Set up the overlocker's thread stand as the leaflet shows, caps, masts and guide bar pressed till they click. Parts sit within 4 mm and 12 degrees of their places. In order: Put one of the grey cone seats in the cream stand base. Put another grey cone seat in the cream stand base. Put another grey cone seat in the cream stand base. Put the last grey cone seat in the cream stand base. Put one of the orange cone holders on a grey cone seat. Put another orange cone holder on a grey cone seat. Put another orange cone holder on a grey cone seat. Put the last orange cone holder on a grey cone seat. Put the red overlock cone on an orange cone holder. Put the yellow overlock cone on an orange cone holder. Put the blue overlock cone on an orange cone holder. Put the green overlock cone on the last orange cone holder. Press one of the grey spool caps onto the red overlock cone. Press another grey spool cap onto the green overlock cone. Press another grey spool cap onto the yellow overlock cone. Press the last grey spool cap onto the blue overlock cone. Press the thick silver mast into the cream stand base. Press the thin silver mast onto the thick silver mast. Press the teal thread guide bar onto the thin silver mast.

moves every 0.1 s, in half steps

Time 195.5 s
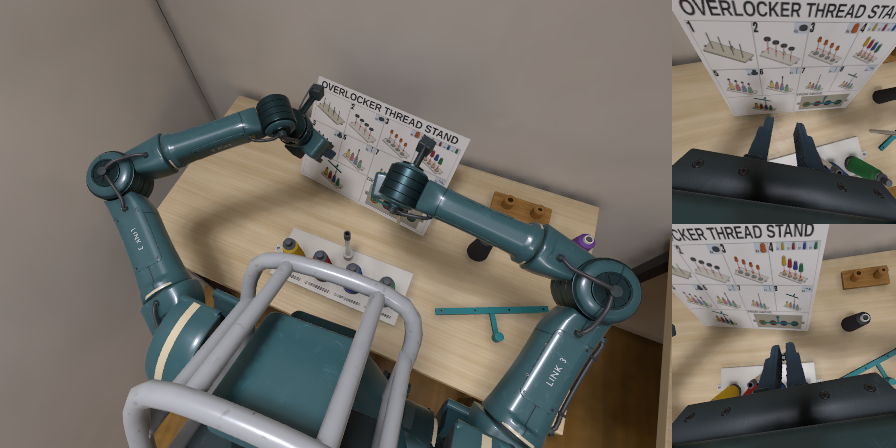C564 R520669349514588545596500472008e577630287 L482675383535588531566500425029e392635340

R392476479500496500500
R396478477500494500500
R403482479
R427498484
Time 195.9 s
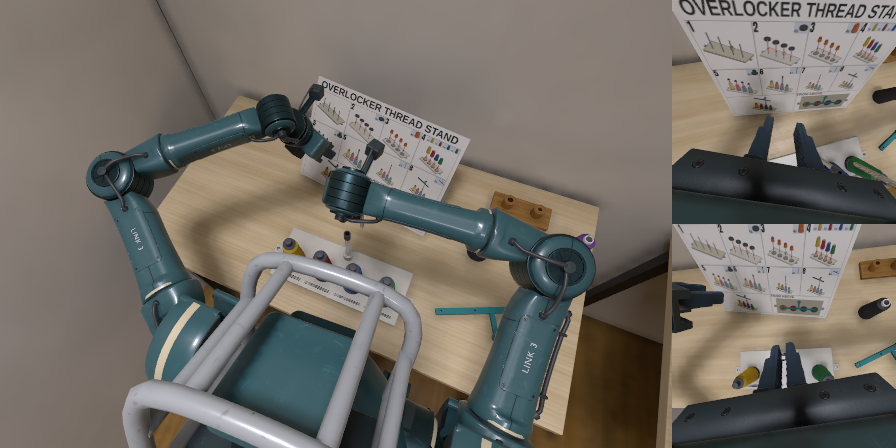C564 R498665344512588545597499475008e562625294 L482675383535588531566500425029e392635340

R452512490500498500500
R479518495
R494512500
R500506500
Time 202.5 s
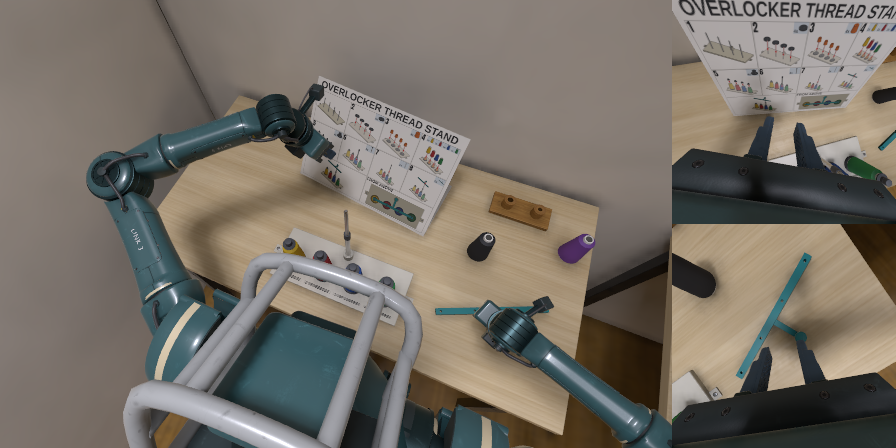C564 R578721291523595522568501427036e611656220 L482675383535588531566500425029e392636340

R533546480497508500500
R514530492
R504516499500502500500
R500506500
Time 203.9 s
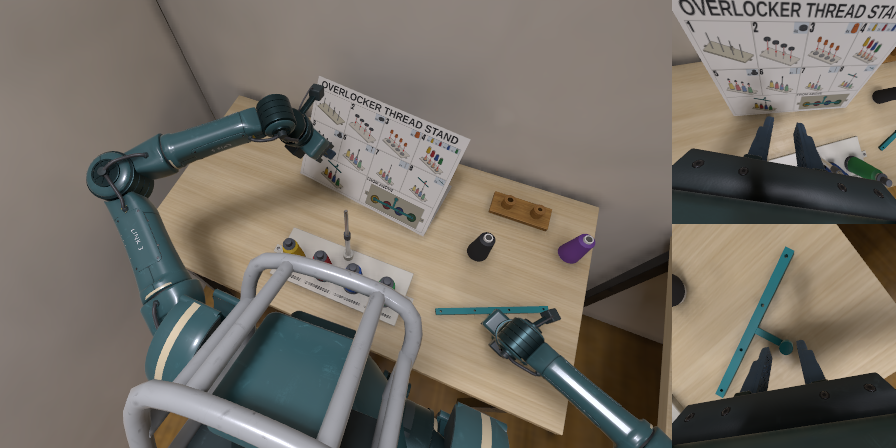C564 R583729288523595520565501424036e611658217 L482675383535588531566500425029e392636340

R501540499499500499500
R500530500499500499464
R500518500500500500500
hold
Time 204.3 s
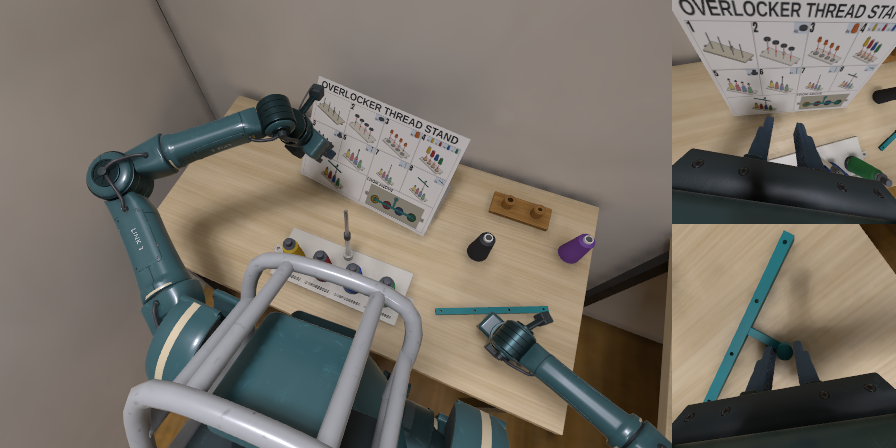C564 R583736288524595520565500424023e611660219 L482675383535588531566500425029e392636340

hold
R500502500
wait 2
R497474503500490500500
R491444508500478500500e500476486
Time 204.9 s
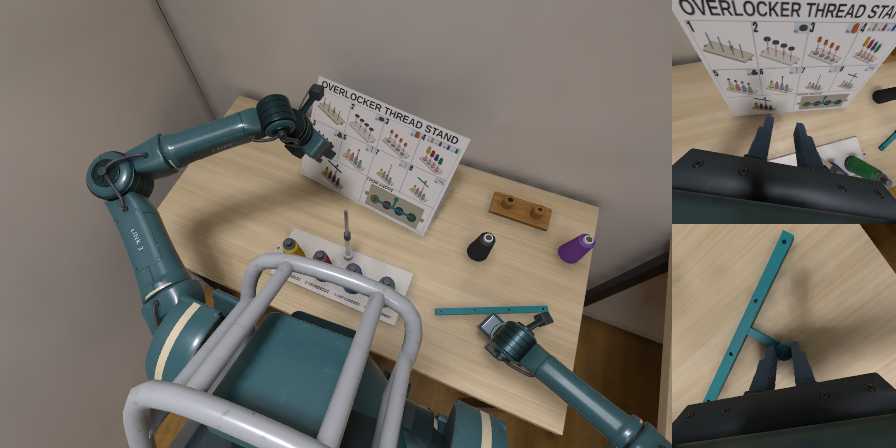C564 R583734288523595521567500426021e611659218 L482675383535588531566500425029e392636340

R474420522500460500500
R454414536500446500500
R439418546500438500500
R433424552500436500500
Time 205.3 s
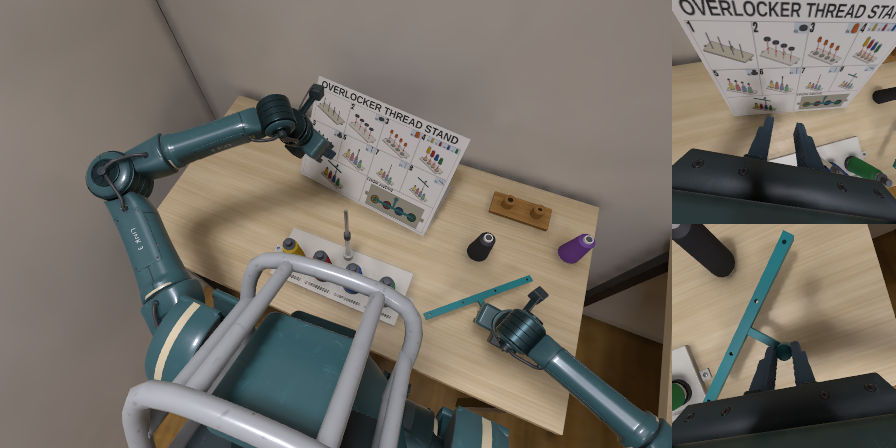C564 R574717294515595527588500453021e611654220 L482675383535588531566500425029e392635340

R429428553500436500500
R429428553501436501500
R431426552501436501500e495464565
R432424550501436501500
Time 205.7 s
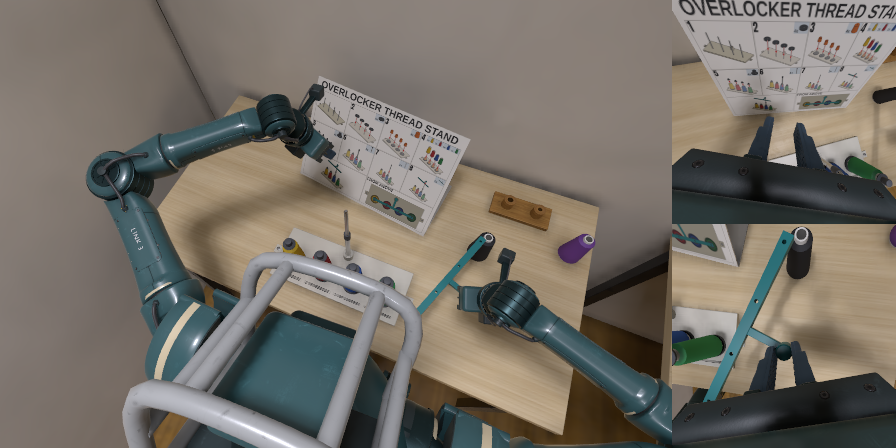C564 R560702305501595531600500498021e611649234 L482675383535588531566500425029e392635340

R434422549500436500500
R436420549499436501500
R439418546500438500500
R439418544501438501500
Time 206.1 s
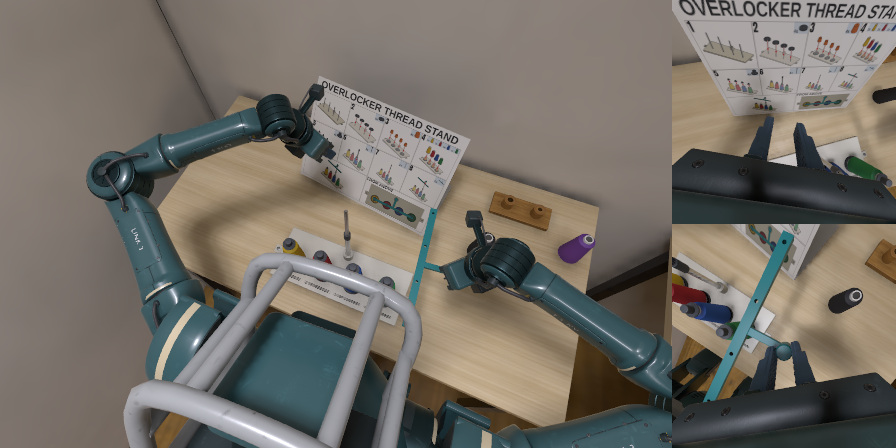C564 R548687314489595528593500538021e608641249 L482675383535588531566500425029e392636340

R438418545501436501500
R435422545501436501500
R428430546500436500500
R422438546500438500500e444470583
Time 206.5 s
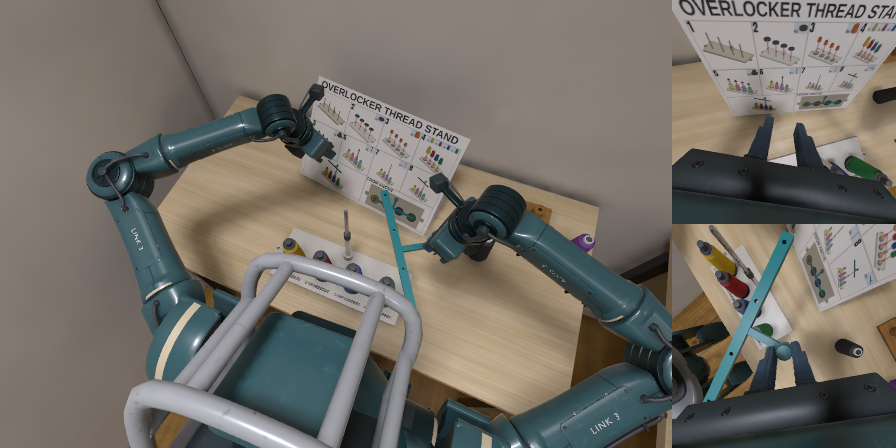C564 R532669324476595519562500579021e600635265 L482675383535588531566500425029e392636340

R414452546500438500500e434474584
R408466546501436501500e426482584
R401482544501436501500
R400492543501436501500
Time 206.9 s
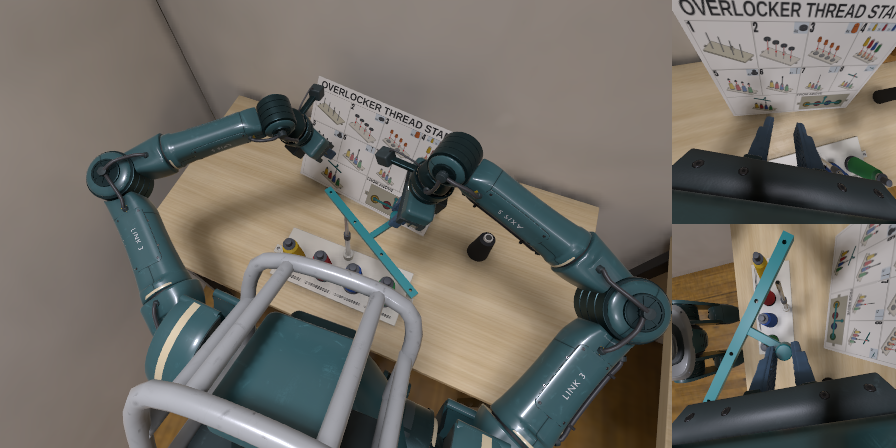C564 R513661333470595506520500598021e584631283 L482675383535588531566500425029e392635340

R400500540501438501500
R407504538501442501500
R428510529503454500500
R451516518501468499500
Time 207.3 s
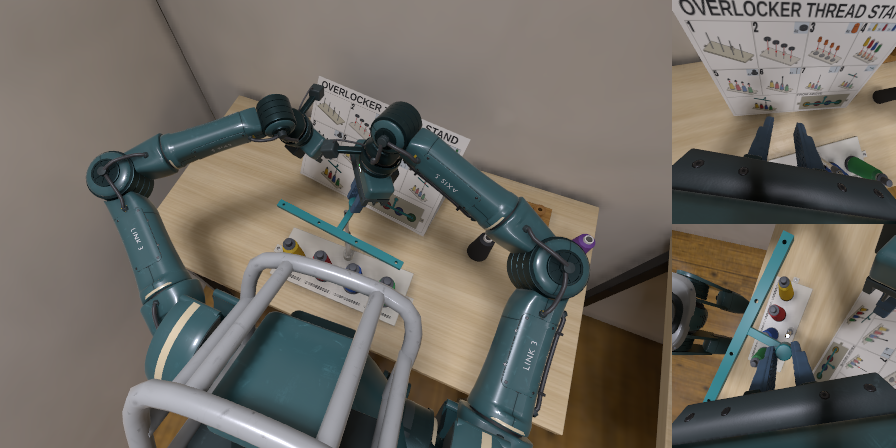C564 R494662340470595493480500598021e564632296 L482675383535588531566500425029e392635340

R476514509500484500500
R493510504500494500500
R501506501
hold
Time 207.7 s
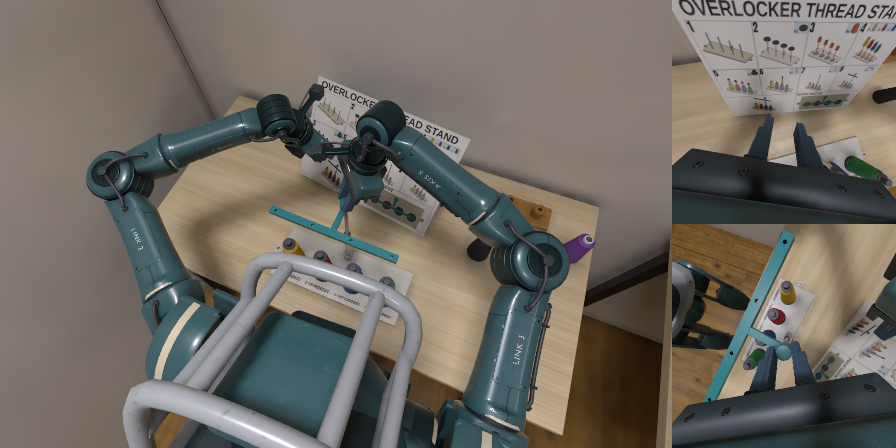C564 R491664342471595491472500596021e561633298 L482675383535588531566500425029e392635340

hold
hold
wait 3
R500502497
R502504493501498501500
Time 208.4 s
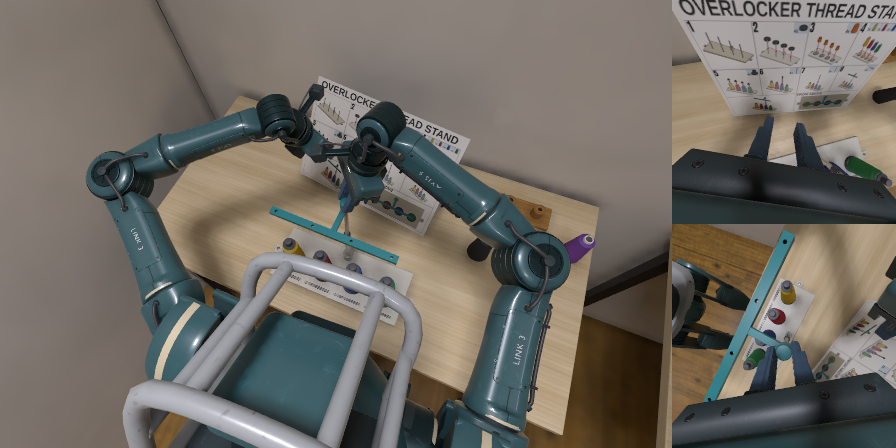C564 R491665341471595492472500596021e561633298 L482675383535588531566500425029e392635340

R502508493
R502510496
R500512500
R500512500
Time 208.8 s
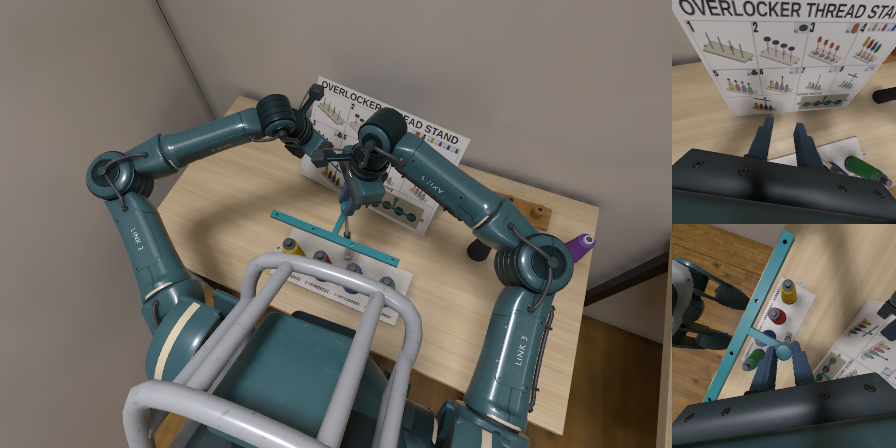C564 R491667341470595492472499596021e562635297 L482675383535588531566500425029e392635340

R500512500
R500512500
R500512500
R500510500
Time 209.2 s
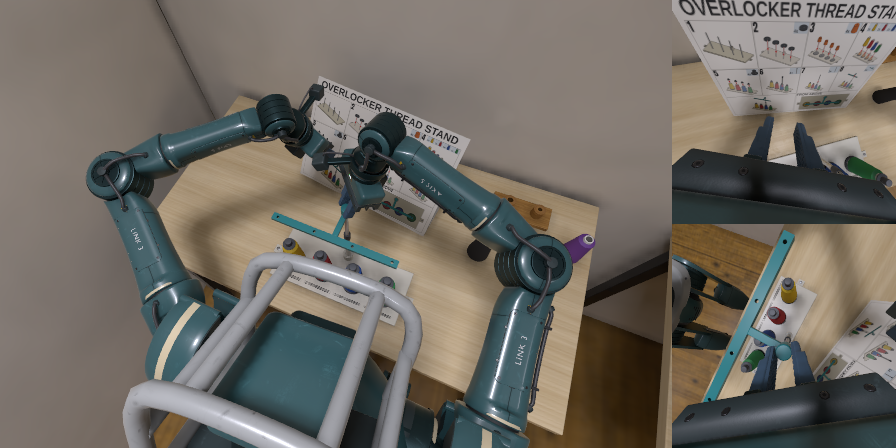C564 R492669341470595492471499596021e563636298 L482675383535588531566500425029e392635340

R500510500
R500512500
R500514500
R500518500
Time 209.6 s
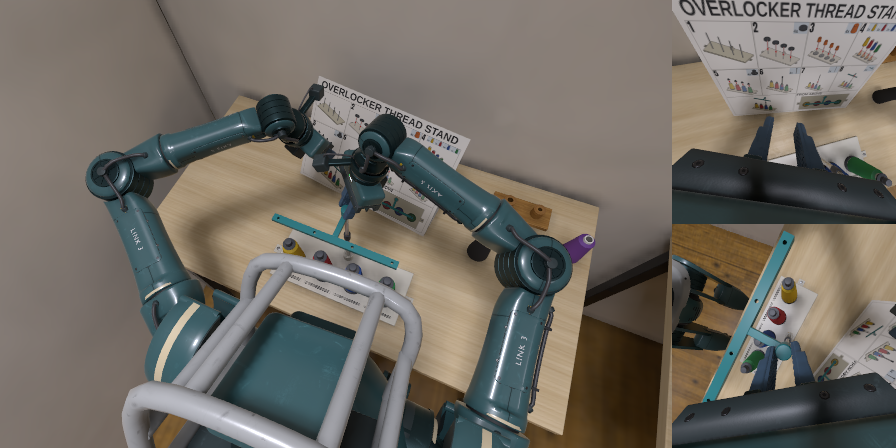C564 R492670341470595492472499596021e563637298 L482675383535588531566500425029e392635340

R500522500
R500528500
R500528500
R501500501499500499500
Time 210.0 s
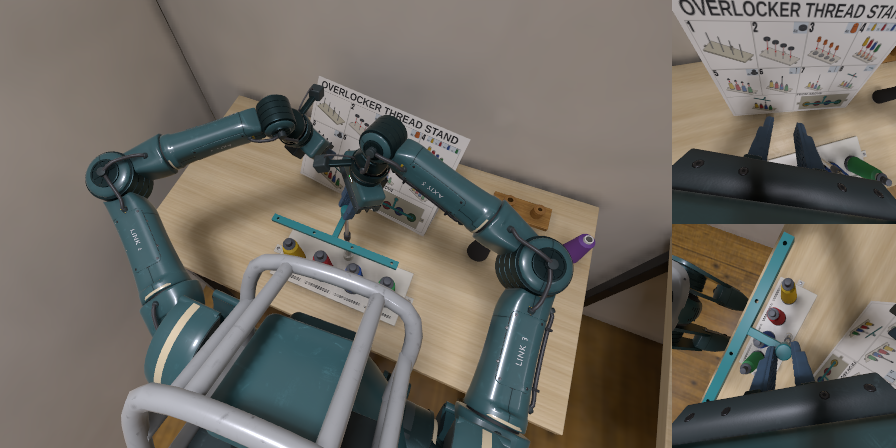C564 R491670341469595492472499596020e564637298 L482675383535588531566500425029e392635340

hold
hold
hold
hold
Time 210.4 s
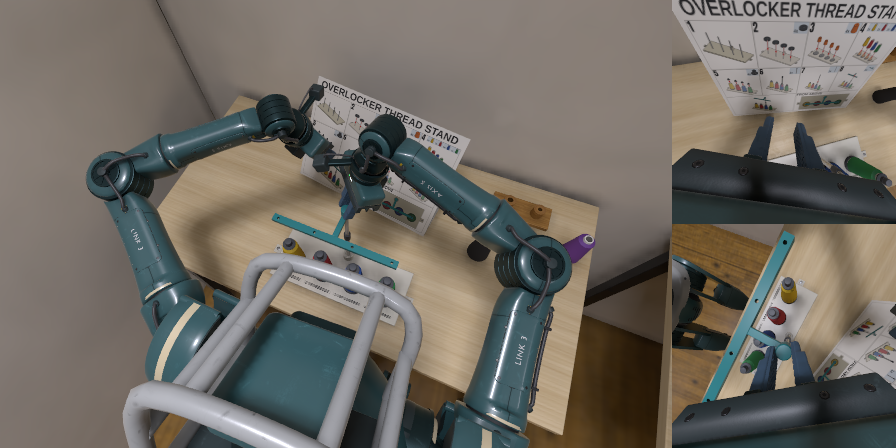C564 R491670341470595492472499596020e563637298 L482675383535588531566500425029e392635340

hold
R500500500500500500513
hold
hold
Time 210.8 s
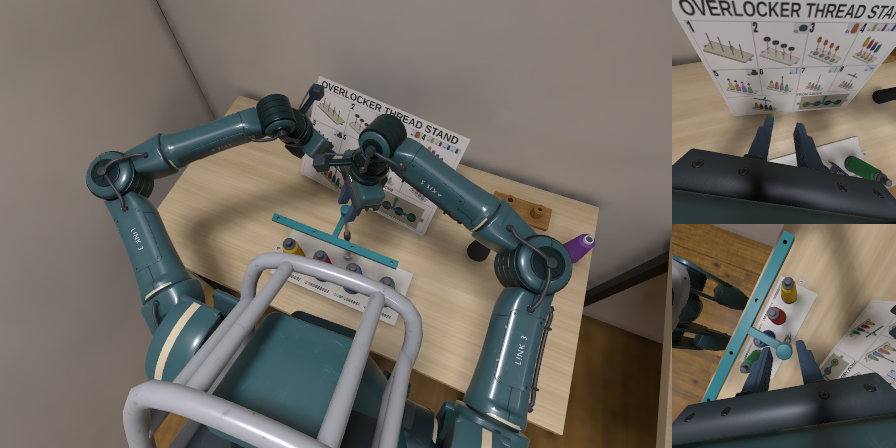C564 R492670341470595492472499596033e563637298 L482675383535588531566500425029e392635340

hold
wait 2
R500476497 L500500500500500500531
R507452490500500500527
R525442465
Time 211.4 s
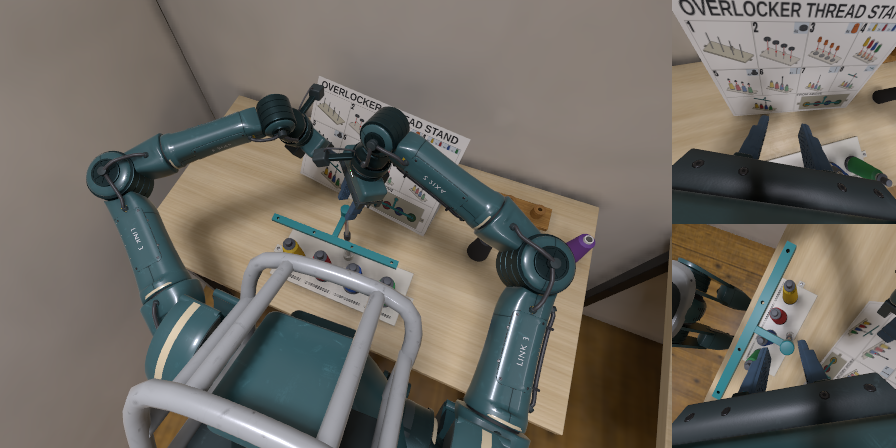C564 R492664339470595492471499596043e563635297 L482675383535588531566500425047e392635340

R544448439
R556454422
R557460418
R555464421
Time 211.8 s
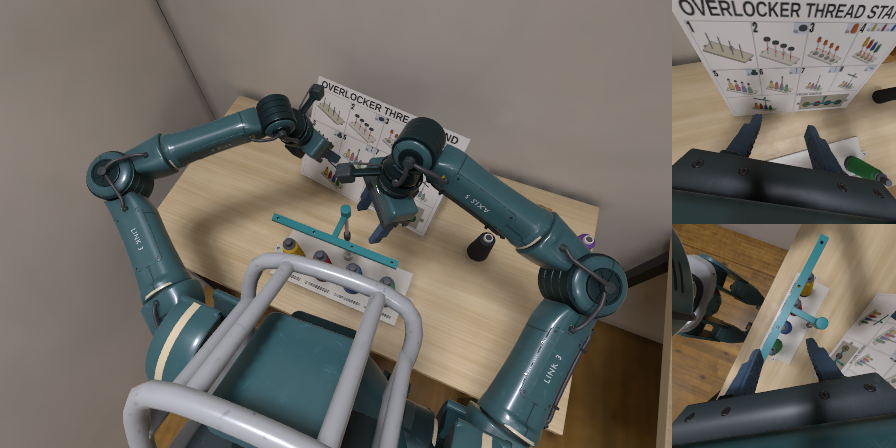C564 R504655324470595492472499596060e576631289 L482675383535588531566500425060e392635340

R552470426
R541486442
R529502458
R516506479
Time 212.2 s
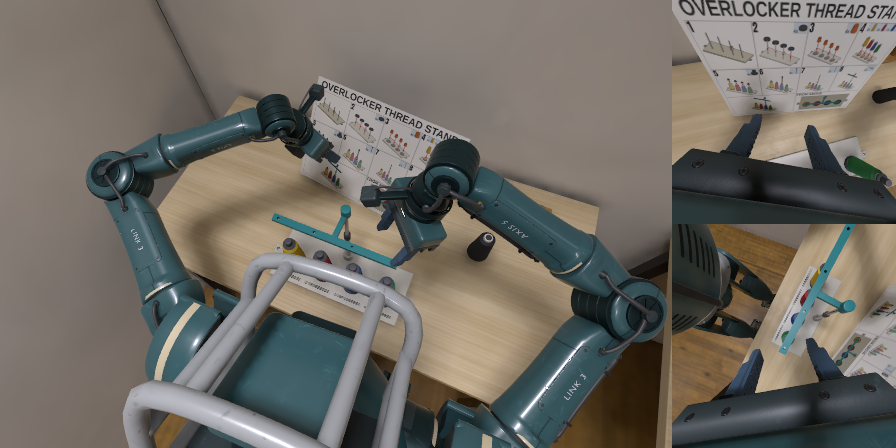C564 R511652313470595492472499596060e586631281 L482675383535588531566500425060e392635340

R504504493
hold
hold
hold
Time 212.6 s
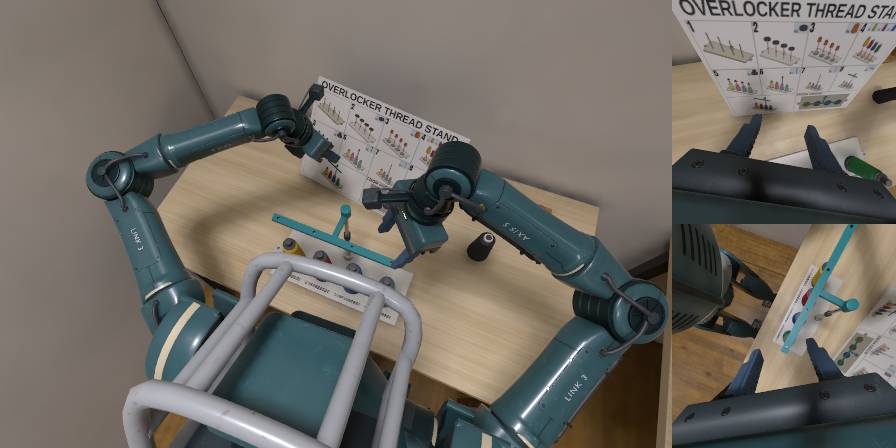C564 R512653312470595492472499596060e586632281 L482675383535588531566500425060e392635340

hold
hold
hold
hold
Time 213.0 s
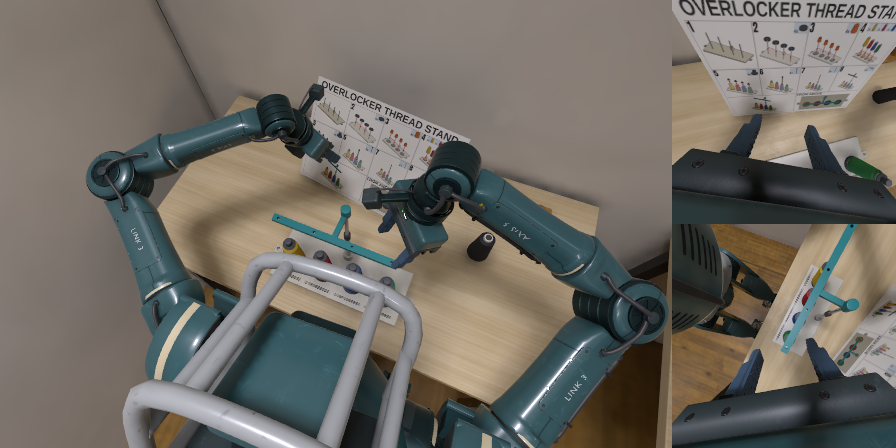C564 R512653312470595492471499596060e586632281 L482675383535588531566500425060e392635340

hold
hold
hold
hold
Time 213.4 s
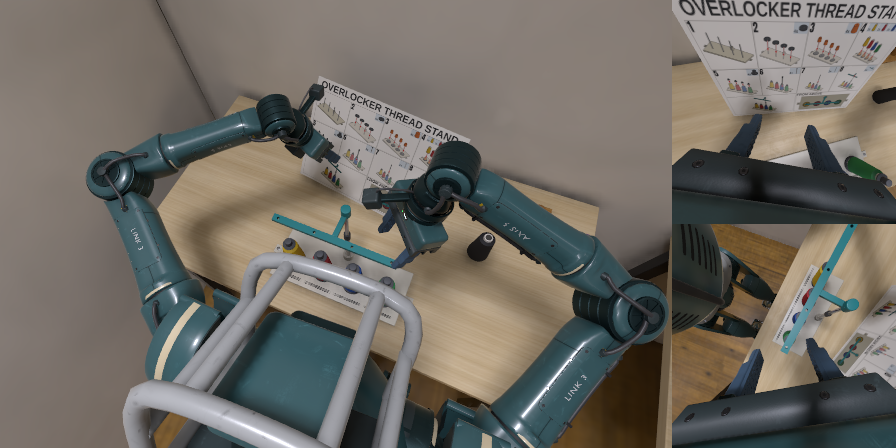C564 R512653312470595492471499596060e586632281 L482675383535588531566500425060e392635340

done
